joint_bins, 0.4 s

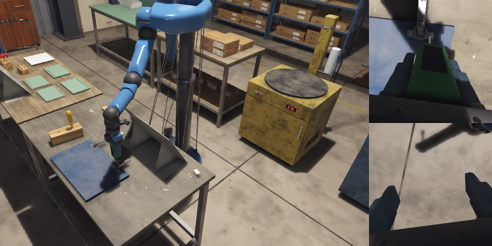R joints 74 4 100 0 -104 -74, 185 -582 37, 0 0 -100, 0 100 0, 94. L joints 98 58 36 0 -93 -40, -13 853 180, 0 0 -100, -85 53 0, 46. Torso joints 768. Base. Camera -661 1799 1166, 23 -78 -59, -95 -31 4

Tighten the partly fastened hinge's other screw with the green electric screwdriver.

128 128 129 128 128 128 255 128 131 121 128 132 128 98 128 128 128 128
